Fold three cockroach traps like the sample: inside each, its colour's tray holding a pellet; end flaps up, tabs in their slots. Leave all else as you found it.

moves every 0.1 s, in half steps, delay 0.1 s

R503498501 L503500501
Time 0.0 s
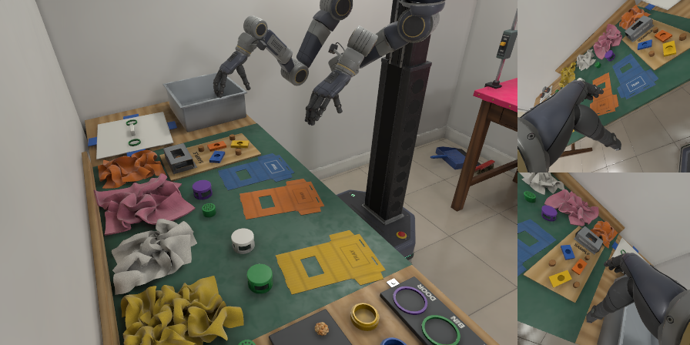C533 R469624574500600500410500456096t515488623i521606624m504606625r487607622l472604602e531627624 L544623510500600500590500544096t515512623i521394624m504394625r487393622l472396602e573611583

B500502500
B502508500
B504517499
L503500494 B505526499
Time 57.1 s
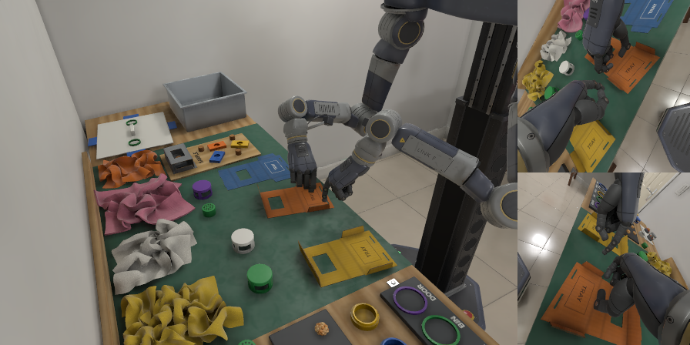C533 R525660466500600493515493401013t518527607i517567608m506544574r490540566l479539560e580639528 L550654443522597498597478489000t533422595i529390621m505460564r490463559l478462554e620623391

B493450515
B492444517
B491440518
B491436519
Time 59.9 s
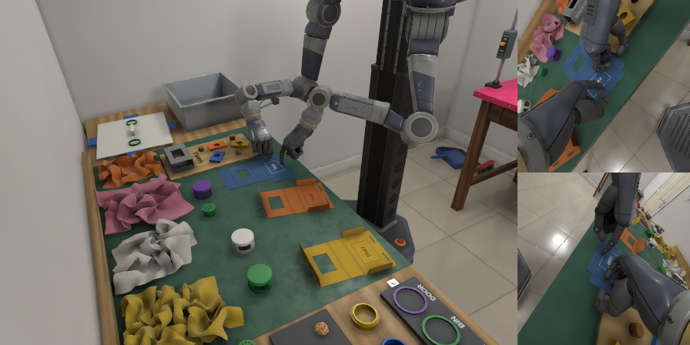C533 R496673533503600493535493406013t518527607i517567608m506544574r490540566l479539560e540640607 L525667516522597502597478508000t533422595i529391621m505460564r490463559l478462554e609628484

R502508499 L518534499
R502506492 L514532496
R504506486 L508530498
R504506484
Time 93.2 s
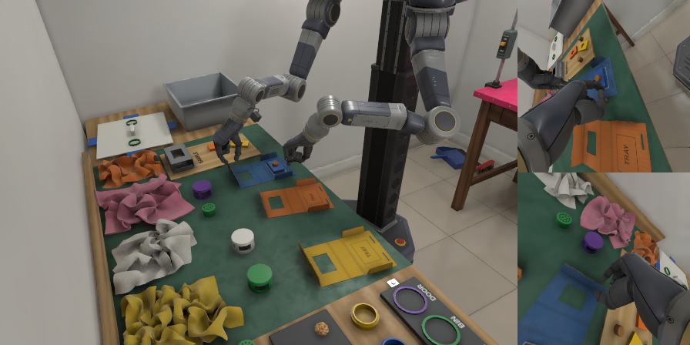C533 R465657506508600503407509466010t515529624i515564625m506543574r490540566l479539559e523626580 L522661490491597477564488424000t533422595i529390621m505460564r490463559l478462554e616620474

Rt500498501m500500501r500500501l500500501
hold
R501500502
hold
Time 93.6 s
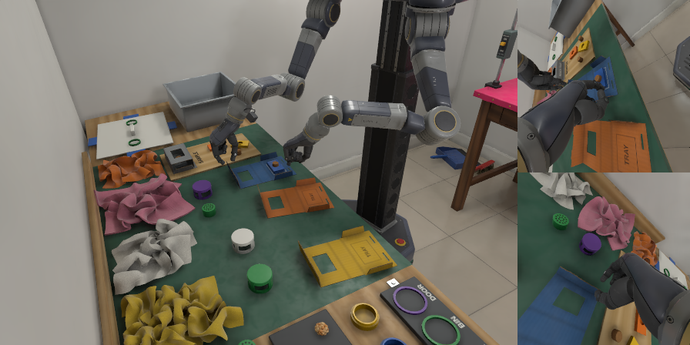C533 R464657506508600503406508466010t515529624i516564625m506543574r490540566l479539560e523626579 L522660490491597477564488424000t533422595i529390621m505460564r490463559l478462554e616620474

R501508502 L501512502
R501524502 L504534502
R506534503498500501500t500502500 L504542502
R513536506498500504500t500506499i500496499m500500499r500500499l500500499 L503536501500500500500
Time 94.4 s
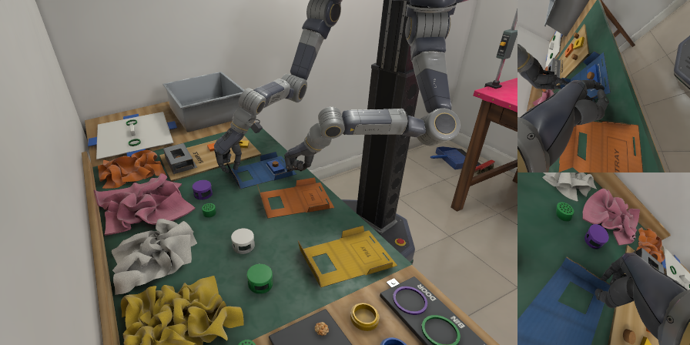C533 R466667507507600502406507466006t515532624i516562625m506543574r490540566l479539559e525628583 L523669490490597479564490424000t533422595i528389621m505460564r490463559l478462554e618623477

R497502499t500504500i500496500
Rt500506500i501495500
R499500503i501495500 Li501503502
Rt500505500i501495500 Li502504502
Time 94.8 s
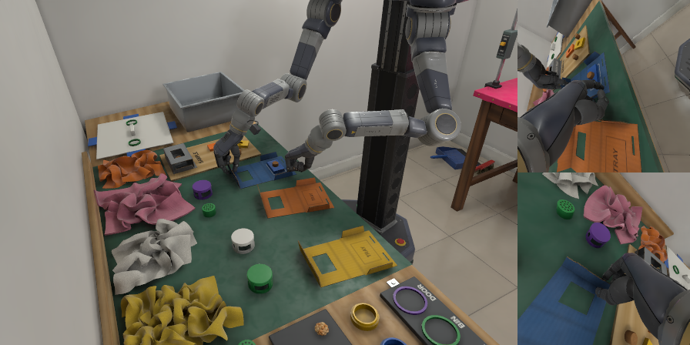C533 R466668507508600503407509466000t515536625i516558625m506543575r490540566l479539560e524628582 L523669489489598481564492424000t533422595i528388620m505460564r490463559l478462554e619624478

Rt499505500i500495500
Rt500502499i500498499
R502488503496500509500t501506497i501494497m500500498r500500498l500500499
R510468506491500524500t501511495i502490495m500500497r500500497l501500497
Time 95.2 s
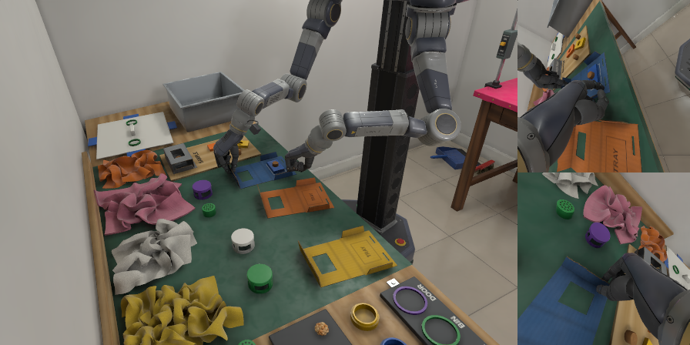C533 R465667507508600503407509466000t515541625i516555626m506543575r490540566l479539560e524628582 L523669489489598481564492424000t533422595i529388621m505460564r490463559l478462554e619624478

R522448510485500541500t501513495i502488495 Li501504502
R537434515480500553500m500500497r500500497 Li501505502
R552430521478500557500m500500497r500500497l501500497
R565432527477500560500m500500497 Li501503501
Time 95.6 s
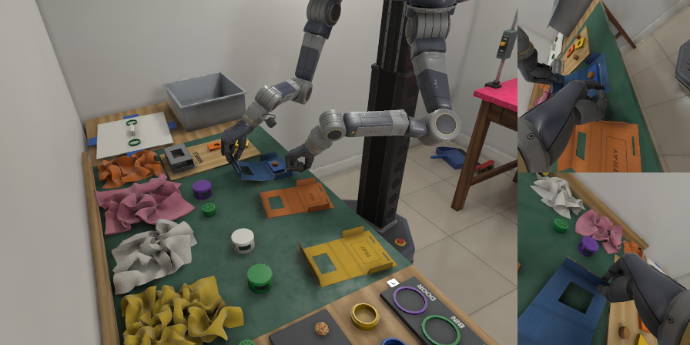C533 R469657508480598493408479466000t515542624i516554625m506544572r490540563l479539557e533635591 L523669489489598481564493424000t533422595i529389621m505460564r490463559l478462554e619624478

R577444532477502560500m500500497r500500497 Li501504501
R586458533477502560500m500500497r500500497l500500498
R589474533479500559500
R589490533479500559500m500500497r500501497l500500498 Li501506502
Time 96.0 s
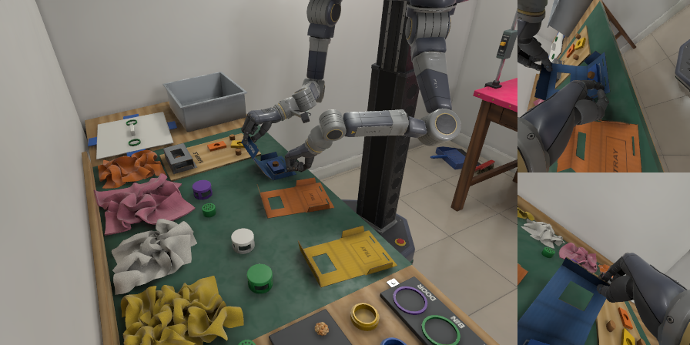C533 R484644514440577478428436475000t515542624i516554625m506544568r491540560l479539554e550642607 L523669490489598481564492424000t533422595i529388621m505460564r490463559l478462554e618624478

R583504530481500551500 Li501507502
R571512526485498541500
R550514517490498527500i502489496m500501498r499501499l500501499
R527508510495500515500
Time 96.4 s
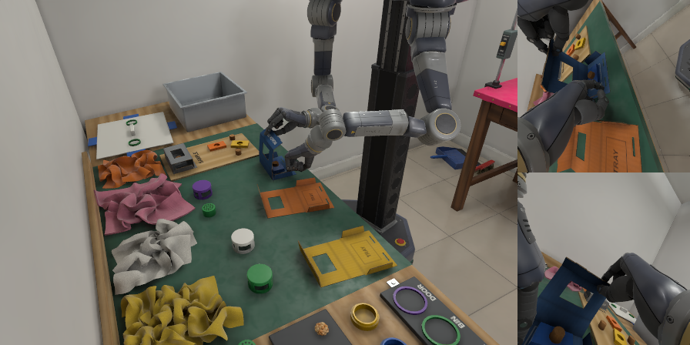C533 R501643520416545470457411485000t515542624i516554625m506544565r491540557l479539552e559642619 L523669490489598481564492424000t533422595i529389621m505460564r490463559l478462554e618624478

R503502501 Li501507503
R485500495502500499500m500500499r500502499l500501499
R473502490501500495500 Li502508503
R468508489502500492500
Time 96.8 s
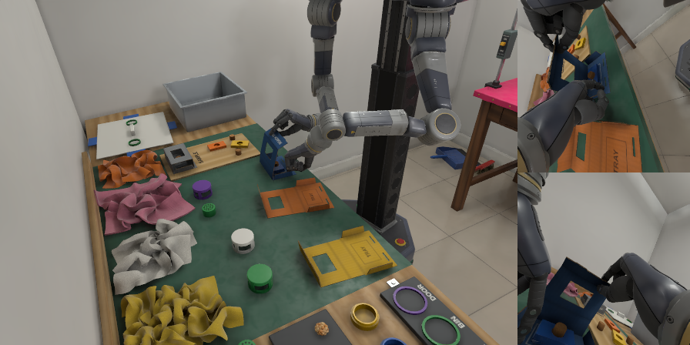C533 R503643521414539469463408487000t515542624i516554625m506545564r490541557l479540552e559642619 L523669490489598481564492424000t533422595i529389621m505460564r490463559l478462554e618624478

R468518489504500491500
R471528489506500490500
R479536492506498490500
R488540495505498488500t501507497l500501500
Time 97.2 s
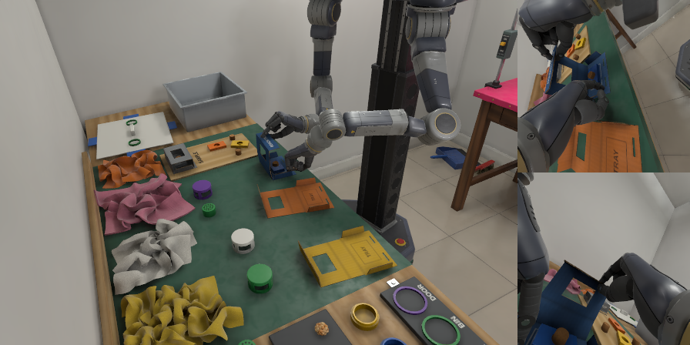C533 R496645518416544469458410486000t515544623i516559626m506545563r490543556l478541551e557642616 L523669490489598481564492424000t533422595i529389621m505460564r490463559l478462554e618624478

R495538499506500490500 Li501508503
R497522499 L503518501i501509503
R488502495502500496500i503483494
R465484488502500492500
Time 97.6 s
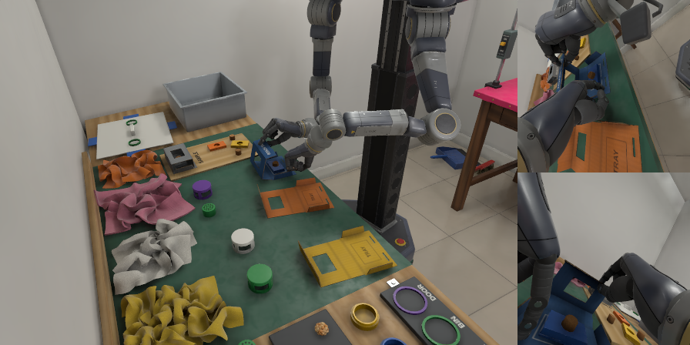C533 R494651517418549470454413483000t515543623i516558626m506545563r490543556l478542551e557642615 L523669490489598481564493424000t533422595i529390621m505460564r490463559l478462554e618624478

R452476482505500488500t500504499i501492498
R455476482505500485500t500501500i499502500
R472478491506500483500t500499500i499504500
R496476500506500483500t500497500i499505500
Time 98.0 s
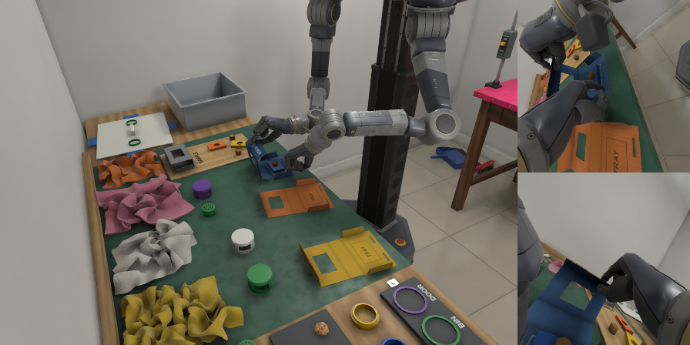C533 R486647514422556472447417481000t515543623i516557626m506545563r490543556l478542551e554642612 L523669490489598481564493424000t533422595i529390621m505460564r490463559l478462554e618624478

R510474506507500480500t500496500i499505500 Li501509502
R514468508510500473500t500490500i499507500m500500502r500499502l500499501
R511468510514500461500t500490501m500500504r500497503l500500503 L502510503
R506476510520500447500t500491501m500499504r500498506l500499503 L496496509
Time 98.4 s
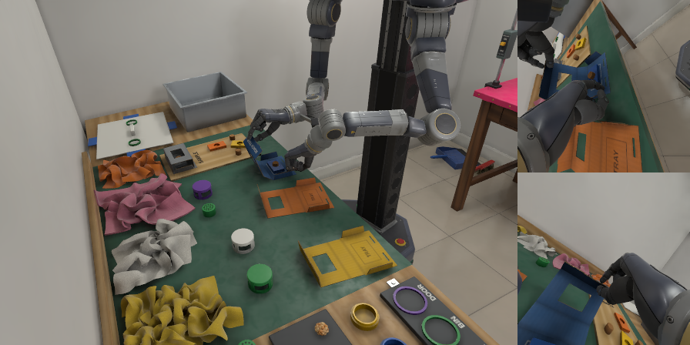C533 R487642515433570475434429477001t515538624i515563626m507545563r490543556l478542551e553642610 L523669490489598481564493424000t533422595i529390621m505460564r490463559l478462554e618624478

R495484507524500437500i500501500m500499507r500499504l501498506 L493482509
R479484500525498436500t500497500m500500504r500500503 L497470506e487480482
R465488495524498435500m500501504r500500502l500500503 L506472503499500498500i500497500
R455498491524498435500m500500502r500500502l500500502 L515488503504500500500i499493499
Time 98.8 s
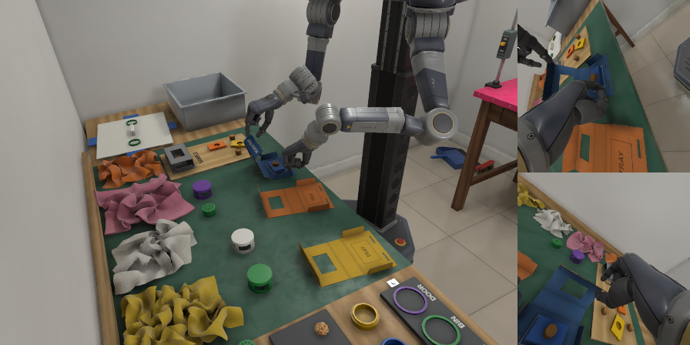C533 R486639516470595489411468468011t515529624i515566626m507544570r490540562l478539557e542639597 L522665491492597478564489424000t533422595i530398623m505460564r490463559l478462554e616622476

R455506491524500435500m500500502r500500502 L520502502506500499500i499493498
R459512494524500435500m499500502r500500502 L522506501508500498500
R470510497517500450500r500500502 L517504502509500499500i500498499
R488504500507500477500m500500502r500500502l501500501
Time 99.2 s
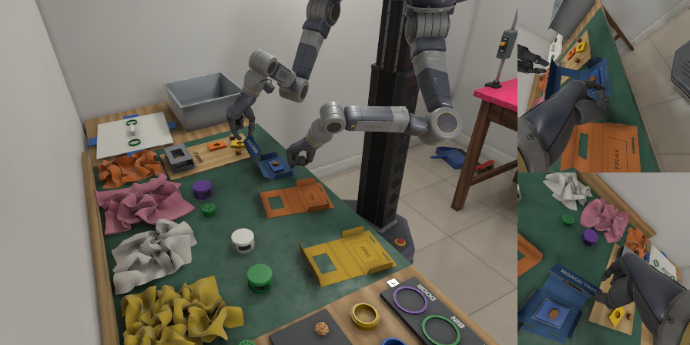C533 R479640515519598507408520467012t515528624i515566626m507544572r490540564l478539559e525626579 L525665491493598483564492424000t533422595i529391622m505460564r490463559l478462554e619622476

R499500503
hold
hold
R497510502502500496500 L501514502
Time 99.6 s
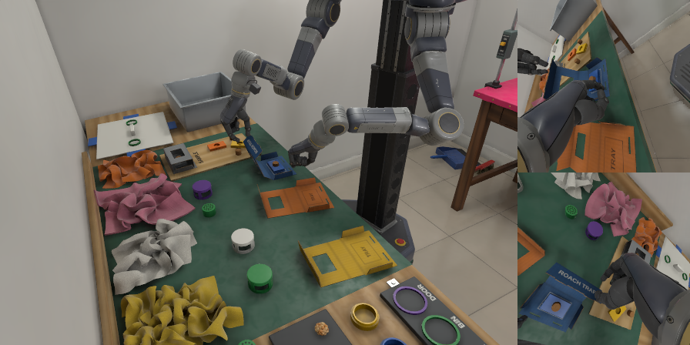C533 R477640515529595510411531468012t515529624i515566626m507544574r490540566l479539560e522622576 L526665491492599485564493423000t533422595i529390621m505460564r490463559l478462554e620623477

R495518503504500491500 L502526503497502499500
R492520502503502489500 L502526503
R496518505502502492500 L503520501500500500500
R516512511501502495500 L504516500
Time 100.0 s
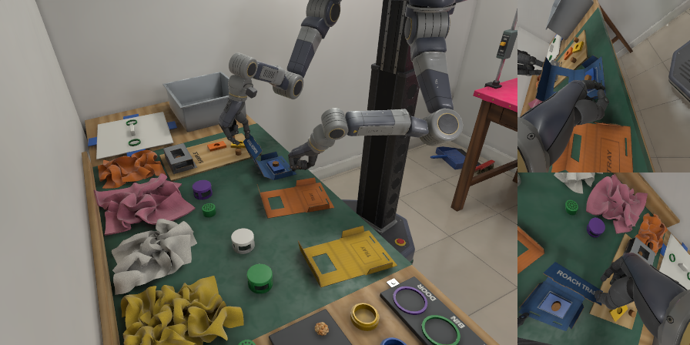C533 R476643515535593512412537469012t515529624i515566626m507544574r490540566l479539560e521621575 L526669491492598484563492423000t533422595i529390621m505460564r490463559l478462554e620624478

R535508516 L503518501
R542508517
R542508517499500503500 L501516502i500502501
R542512517495500512500
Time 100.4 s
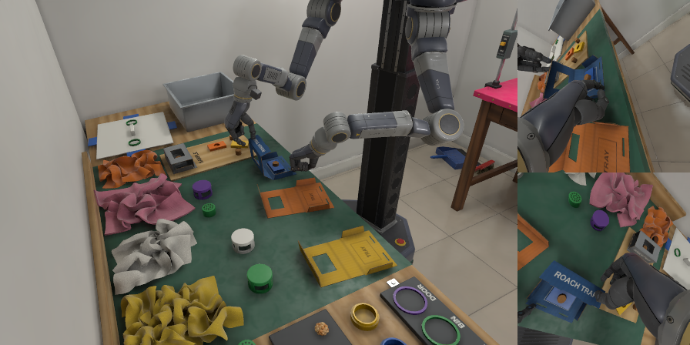C533 R483645518537592512413539470012t515528624i515566626m507544574r490540566l479539560e524625577 L527670491491599487564496423000t533422595i528388621m505460564r490463559l478462554e621624479

R540514516492500526500t501497500i500501499 Li500503501
R541518518487500538500
R542522517484500544500t501495501i500503500 Li500504502
R548528518481500551500
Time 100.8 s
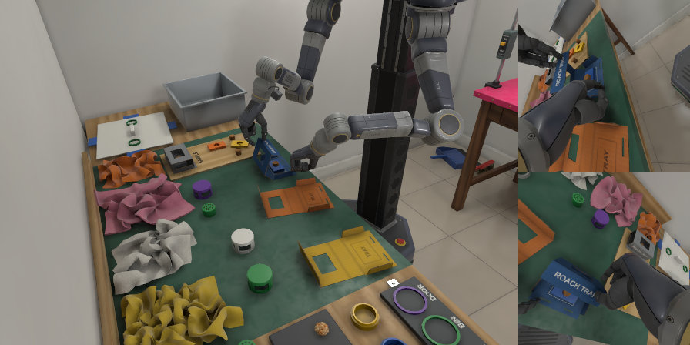C533 R491649521519598507407521468014t515526624i515566625m507544574r490540566l479539560e534633587 L527670491490599488563497423000t533422595i528388620m505460564r490463559l478462554e622625479

R552534521479500559500t500497500 Li501505502
R550536522478500562500
R548536518477500564500
R542536517478500562500t500501500 Li501505502
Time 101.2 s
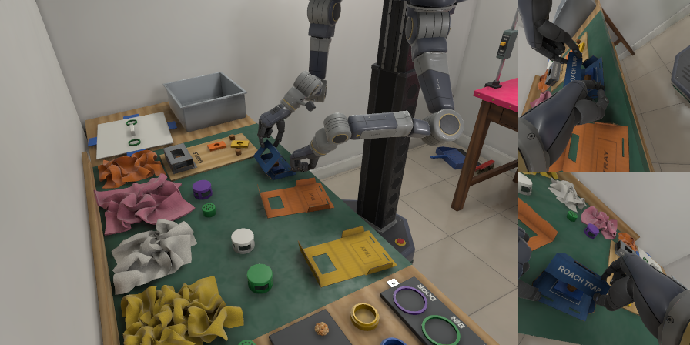C533 R500655524478597492408476469019t515522625i515569626m507544574r490540566l479539560e552641608 L527670491490599488563497423000t533422595i528389621m505460564r490463559l478462554e621625479

R535536512480498553500 Li501505502
R525530506485498541500t500502500
R516524504489498529500 Li501506502
R509516504494498517500t500502500
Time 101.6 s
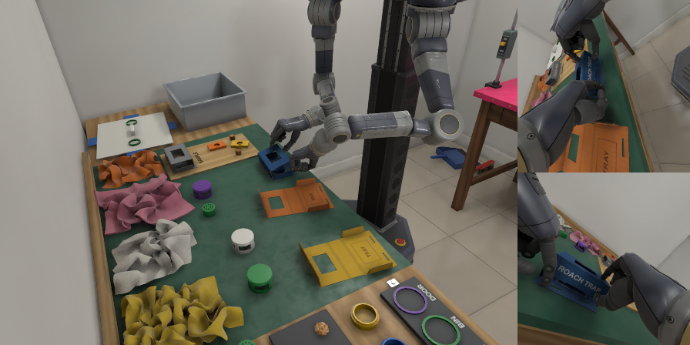C533 R507661526442579480425439475019t515523625i515570626m507544574r490540566l479539560e561641623 L527670491490599488564497423000t533422595i529389621m505460564r490463559l478462554e621625479

R505510501
R503502501502500496500i500499499
R502498503505500488500
R502496503506500483500i500498499 Li501506502
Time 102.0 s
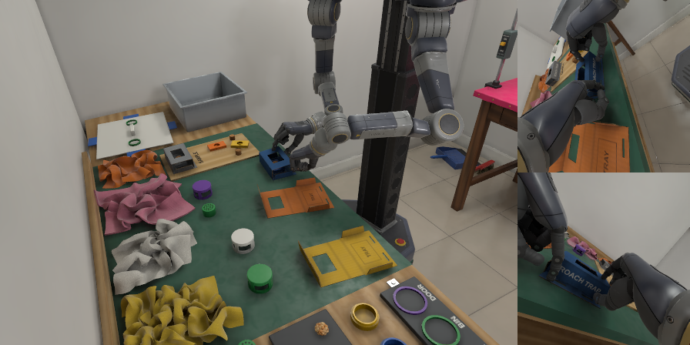C533 R508663527437574478430433475018t515524625i515570626m507544574r490540566l479539560e562641624 L527670491490599488564497423000t533422595i529389621m505460564r490463559l478462554e621625479

R502498503506500483500
R503500501505500488500
R501504502503500494500i500498500 Li500507502
R501506502499500498500
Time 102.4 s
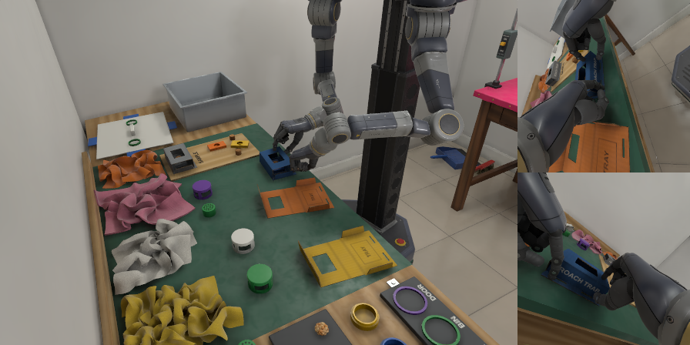C533 R509663527446582481423443473018t515524625i515570625m507544574r490540566l479539560e562641623 L527670491490599488564497423000t533422595i529389621m505460564r490463559l478462554e621625479

R501508502499500503500i500498500
R501510502499500505500i500498500 Li500507503
R499510503
R498510501i500497500
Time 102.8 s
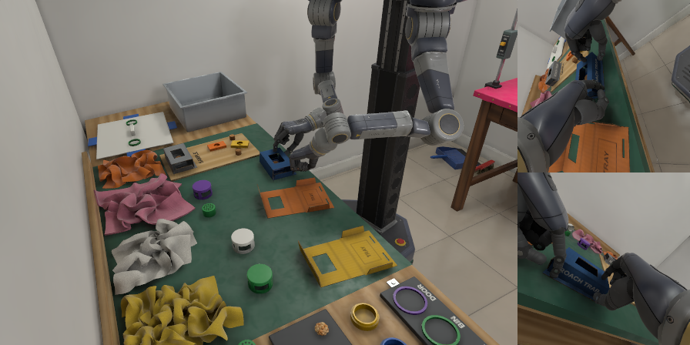C533 R509664527445581480424441473018t515524625i515570625m507544574r490540566l479539560e562641623 L527670491490599488564497423000t533422595i529390621m505460564r490463559l478462554e621625479

hold
hold
R499508503t500496500i501500500 L496502505
R502506503i501501500 L493488509
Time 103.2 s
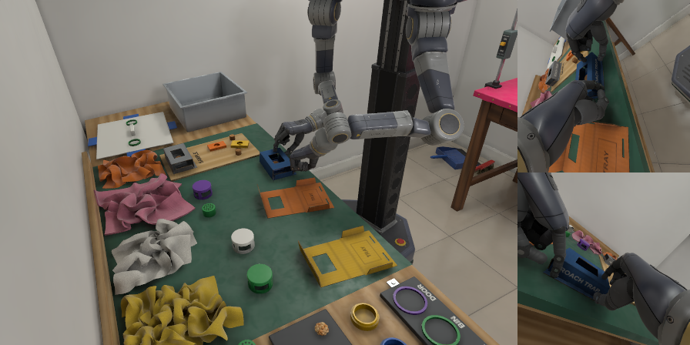C533 R510664527444580480424440473018t515524625i514571626m507544574r490540566l479539560e562641624 L527670491490599488564497423000t533422595i528390621m505460564r490463559l478462554e621625479

R505500504t500496500 L495476507i501506502
R507490505 L499464505i501501500
R509470507 L507452505i500496498
R507450505501500497500t500503500i500498500 L511446503i500494498e501482478
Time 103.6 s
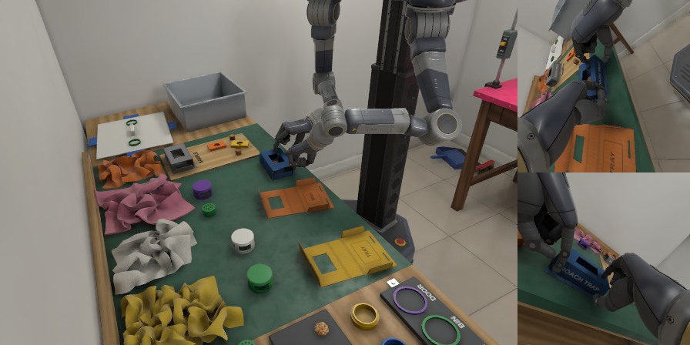C533 R510664527445581480424441473023t515520625i515573626m507544574r490540566l479539560e562641624 L526665492492599485563493423000t533422595i529396624m505460564r490463559l478462554e619623477

R499442503505502485500t500507499i500494499m500500499r500500499l500500499 L505454481498502504500
R489444502511500471500t500502500i500499500m499500500r499500500l500499500 L498470457494506506500
R470456504517492458500 L493486437494506506500
R452472509521482453500m500500501r500500501 L490496424495504507500
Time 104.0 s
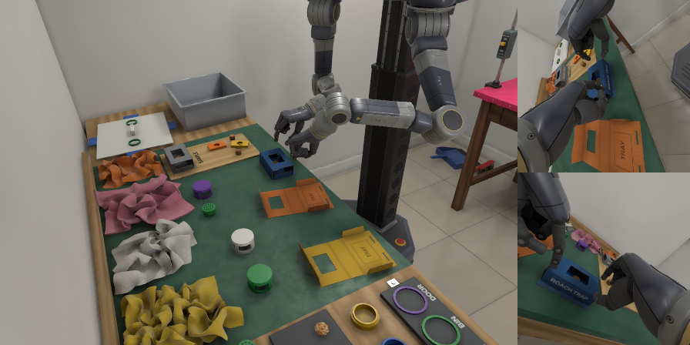C533 R511653528454588484417452471017t515525624i515569625m506544574r490540566l479539559e560642621 L526656488490598483562493422000t533422595i529390622m505460564r490463559l478462554e620619473

R444484512521466457500 L491498429495504507500
R444494512519452466500 L493498441494506506500
R444498512520446470500 L495498468496504505500
R443498510520444474500 L499500491
